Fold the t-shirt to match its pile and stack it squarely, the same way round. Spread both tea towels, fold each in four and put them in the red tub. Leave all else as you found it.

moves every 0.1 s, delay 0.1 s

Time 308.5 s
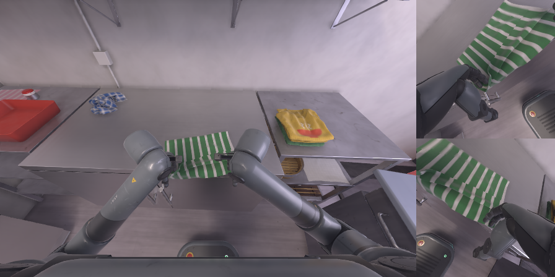C549 R527625314499594466501534594068t517505624i527589625m506588624r484589621e591615260 L465626313500594466499466406067t517495624i527412625m506411625r484411621e415618247 E500549

R498491524507500500500 L499492525507501500500
R496492528509499501500 L500492527509502500500
R494494532510498501500 L501493529510502500500
R492495535510497500500 L502494531510502499500
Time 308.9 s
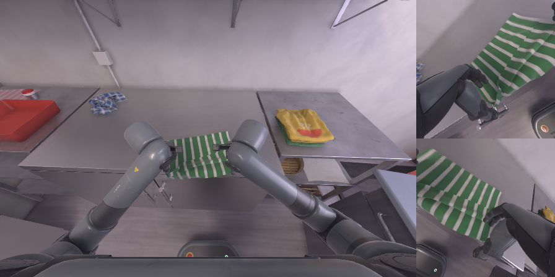C549 R526621325500597476500524597068t517505624i527589625m506588624r484589621e590613266 L465622325499597476497476403067t517495624i527412625m506411625r484411621e415617253 E500549

R491496537510497500500 L502495532510502499500
R489497539511497500500 L502495533511503499500
R488498540512497501500 L503496532512503500500
R489499539511497501500 L503498532511503500500
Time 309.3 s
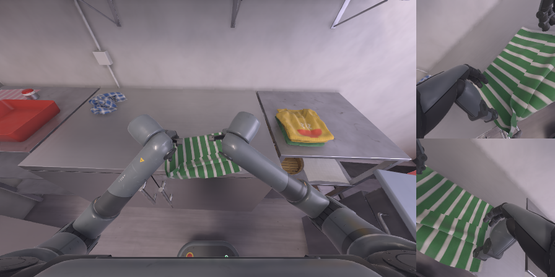C549 R522619342501600491496509599068t517505624i527589625m506588624r484589621e588610273 L466620339500600491494491401067t517495624i527412625m506411625r484411621e415615258 E500549

R491501538511497501500 L503501531510502499500
R492504536510498501500e497494510 L502503531510502499500
R492507534509498501500e497494509 L503506529510502499500
R492508532509498501500 L502507527509502499500
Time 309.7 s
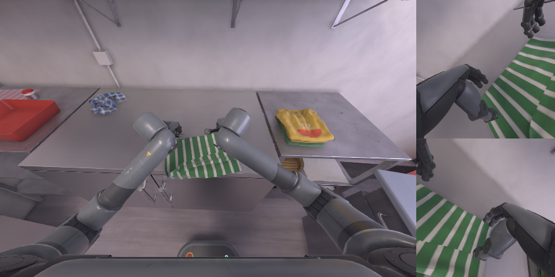C549 R518620359500600506492494600068t517505624i527589625m506588624r484589621e586607279 L467620354500600506490506401067t517495624i527412625m506411625r484411621e415614262 E500549

R493509530509499501500 L502509525508502499500
R494509527508499501500 L502510523507501499500
R494510524507499501500 L503510520507501499500
R495509521506499501500 L503509517506501499500
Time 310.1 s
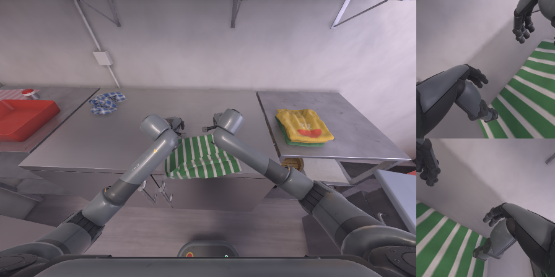C549 R515623373499598518490482598068t517505624i527589625m506588624r484589621e583606282 L468624365502598518488518402067t517495624i527412625m506411625r484411621e416614264 E500549

R496508517505499501500 L502508514505501499500
R497508510 L501507508
R499508503 L500508502
R500509499 L500509500
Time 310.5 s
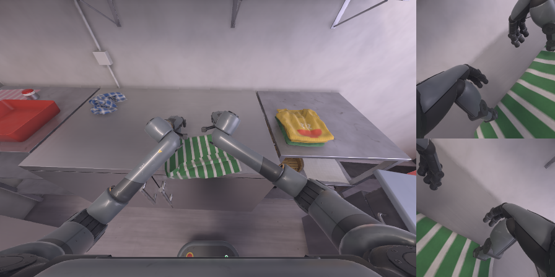C549 R513627381498597524489476596068t517505624i527589625m506588624r484589621e580606284 L469627372503597524487525404067t517495624i527412625m506411625r484411621e418614264 E500549

R501510499 L500509499
R501510500 L500509499
R500508500 L500509500
R499506500 L500507500
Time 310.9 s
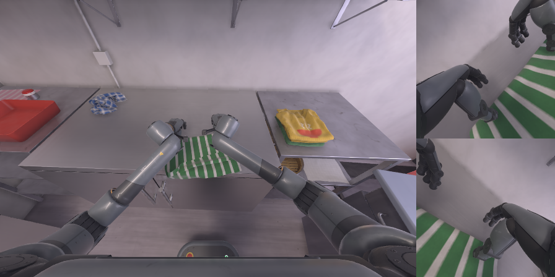C549 R513631381498597524489475596068t517505624i527589625m506588624r484589621e580607283 L469630372503597525487525404067t517495624i527412625m506411625r484411621e418615263 E500549

R500504500 L500504499
L499503499
R500502500
L499503501
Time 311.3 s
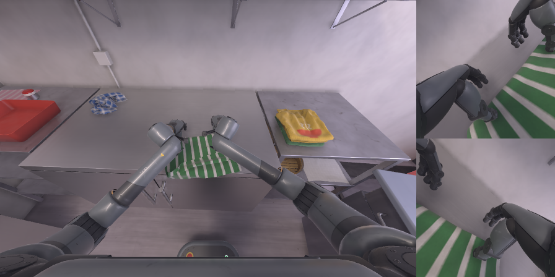C549 R513633381497597525489475596067t517505624i527589625m506588624r484589621e580607283 L469632372503597525487525404066t516494623i527412625m506411625r484411621e418615263 E500549

Rt500499500 Lt501502500
R500502500 L500503500
R501502496 L500503497
R501502491 L500503493t501502500
R502502487 L501503490t501503500
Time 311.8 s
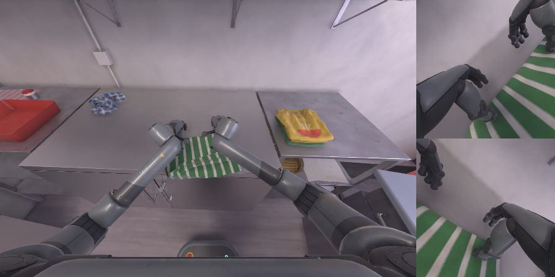C549 R513633380497597524489475596066t517506624i527589625m506588624r484589621e580607282 L469632371503597524487525404065t517493623i527412625m506411625r484411621e418615262 E500549

R503502484e510503491 L502503488
R503502482t500497499 L501503487t500504500
R503503481 L501503486t500505500
R503503480 L502503485
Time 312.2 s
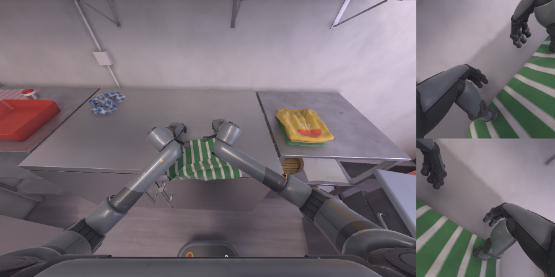C549 R514633373497597525489475596066t517506623i527589625m506588624r484589621e584609278 L470632366503597525487525404066t517494623i527412625m506411625r484411621e417617259 E500549

R503502479 L502503484
R502502478 L502504483
R502502478t499497500 L502504483t501504500
R503502479 L502504484500501500500
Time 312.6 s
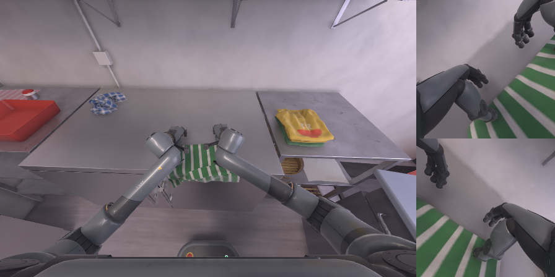C549 R515633364497597525489475596067t517505623i527589625m506588624r484589621e587611272 L471632359503597525488525404067t516495624i527412625m506411625r484411621e417618254 E500549

R503502480 L502504485e495500488
R502502482 L502504487e496500489
R501502484t500497501 L501504488e498501489
R502502486 L501504489e499501490
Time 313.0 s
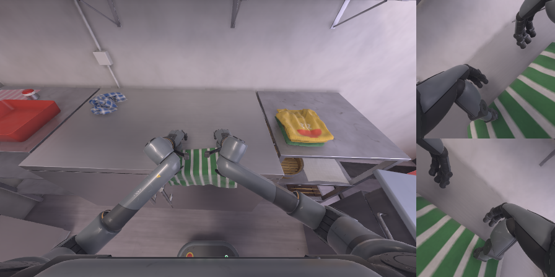C549 R516633356497597525489475596068t516505623i527589625m506588624r484589621e590613267 L472632354503597525487525404067t517495624i527412625m506411625r484411621e415618249 E500549

R502502488t501498501 L501504491
R501503493t501498500 L500504495
hold
hold
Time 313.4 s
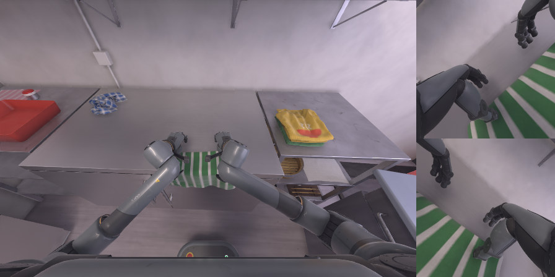C549 R516633351497597525489475596068t516505624i527589625m506588624r484589621e591613264 L472632351503597525487525404067t517495624i527412625m506411625r484411621e415618246 E500549

L500504500
hold
Lt501503500
hold
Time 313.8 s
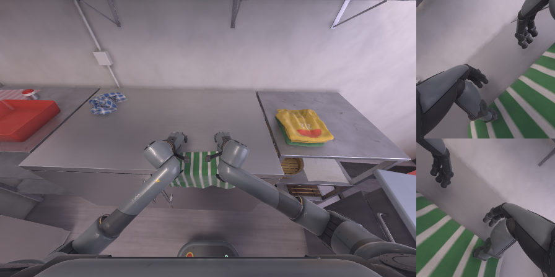C549 R516633351497597524489476596068t516505624i527589625m506588624r484589621e591613264 L472632350503597525487525404067t517496624i527412625m506411625r484411621e415618246 E500549

Rt501498499
hold
hold
hold
R500502506 L499504506
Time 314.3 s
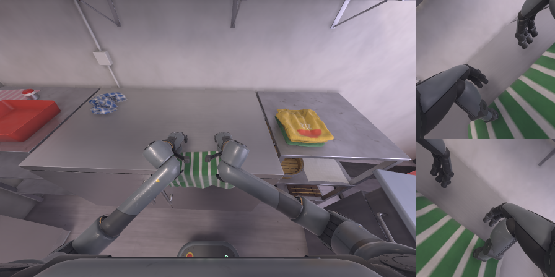C549 R516633351497597524489476596068t517504623i527589625m506588624r484589621e591613264 L472632350503597524487525404067t517496624i527412625m506411625r484411621e415618246 E500549

R500502512 L499504512
R499502517500499500500t501500500 L499504517
R499502520e498495512 L499504520t501498500
R500502523t501502501e498495513 L499504523t501497500
